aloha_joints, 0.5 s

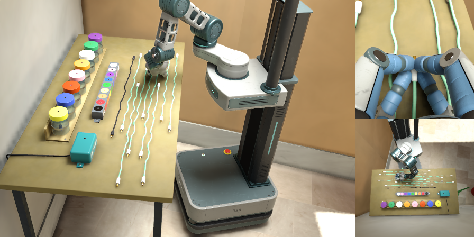R joints 52 -82 46 130 43 40 -104, 352 -238 30, -26 -75 -60, -52 64 -56, 11, tips 0 -12 155, 11 0 154, 0 17 157, -19 0 157. Torso joints 581. Base. Camera 729 1456 1049, -22 -76 -61, -97 23 6
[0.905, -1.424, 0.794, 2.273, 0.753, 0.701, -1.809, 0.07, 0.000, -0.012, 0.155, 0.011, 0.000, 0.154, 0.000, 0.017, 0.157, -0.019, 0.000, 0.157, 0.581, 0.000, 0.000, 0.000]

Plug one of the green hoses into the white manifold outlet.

[0.874, -1.389, 0.635, 2.314, 0.836, 0.784, -1.931, 0.00, 0.000, -0.014, 0.156, 0.013, 0.000, 0.155, 0.000, 0.012, 0.155, -0.013, 0.000, 0.155, 0.581, 0.000, 0.000, 0.000]
